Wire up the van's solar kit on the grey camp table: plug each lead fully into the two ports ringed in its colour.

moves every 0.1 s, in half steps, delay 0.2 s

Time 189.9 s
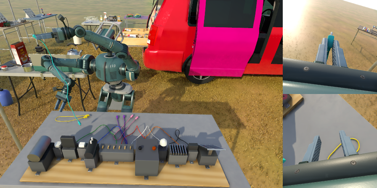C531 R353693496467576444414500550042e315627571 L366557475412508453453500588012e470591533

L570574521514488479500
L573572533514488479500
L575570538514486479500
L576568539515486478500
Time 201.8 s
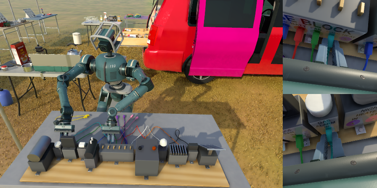C531 R384713432500574433400500500012e355653536 L457712431500574433400500500012e513641508

hold
hold
hold
R500498506 L499488511
R502494514501500501500 L500466530
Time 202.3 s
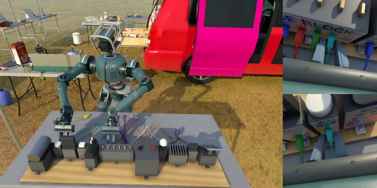C531 R384713432500574433400500500020e355653536 L457712431500574433400500500020e513641508

R501488516 L502458541500508500500
R501486513 L508468544500522500500
R501486510 L512482540500532500500
R501484510501500499522 L509486537500536500522
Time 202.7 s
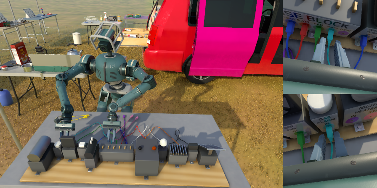C531 R384711435500574433400500500020e353651537 L457705438497574433400500505020e518637510

R499482511 L508490536501536501500e548488529
R499484514 L508490536501538501500e547494531
R499484517500502500500 L509492537500538500500e553508535
R498484518 L509494537500536500500e551514535
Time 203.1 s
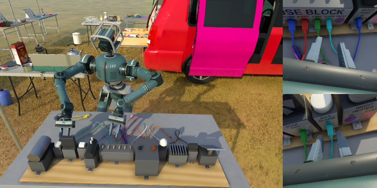C531 R384708437500575433400500500033e350648538 L460702446479574436405500532040e530635517

R499484520500504500500 L508496536500536500500e539504532
R499484523501504501500 L508498536501538499500e537502532
R500484524501504501500 L510496534501538499500e537514532
R499484523500504500500 L510496534500538500500
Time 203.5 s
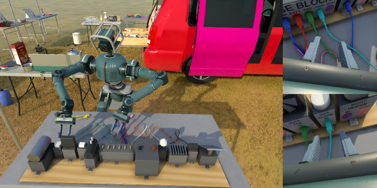C531 R384705441498575433400500503042e346645540 L462701455462574445418500557042e541636524

R499486523501504499500 L508498536500538500500
R499488525503504500500 L508498536500538500500
R499488528500504500500 L510500534500538500500
R499488525500504500500 L510500534499538499500
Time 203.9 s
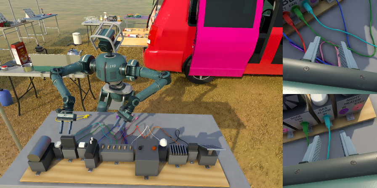C531 R384701446497575434400500505042e342641542 L464701461450575457435500576042e548639531

R499490525500504500500 L508500536500538497500
R499490528501504501500 L508500536501538499500
R497490527503504500500 L507502534500538500500
R497490527501506499500 L507502534500538500500
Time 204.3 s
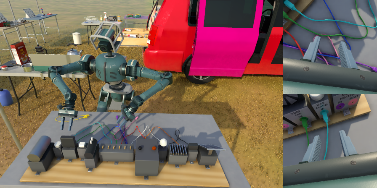C531 R383699453494575434400500508042e339639544 L466700470439575475462500593042e552642535

R499492528 L507502534500536500500
R497492527500504500500 L507502534500536500500
R497492527501504501500 L507502534500538500500
R497492527501504501500 L507502534499538499500
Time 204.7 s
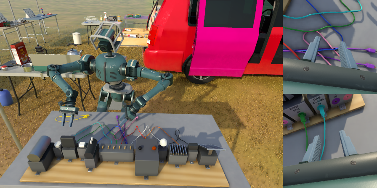C531 R383697459492576435401500512042e335637546 L467701478434575493489500599042e553644537

R497494527500504500500e494484508 L504502534499538499500
R499494528501504499500e492486510 L504502534501538499500e494496487
R497494527501504499500 L505502536501536499500e492496488
R497494527500504500500 L505502536500536500500e491496490
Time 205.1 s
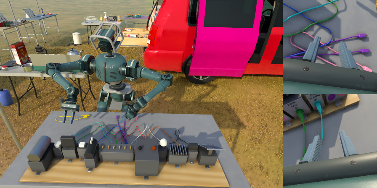C531 R382695465490576436401500515042e333634549 L468701486436576512518501598042e552645536

R499496525501504501500 L505504536500538500500
R497496524501504501500 L504502534500538500500
R496494522500504500500 L504502534500536500500
R496496522500504500500 L502502536500536500500
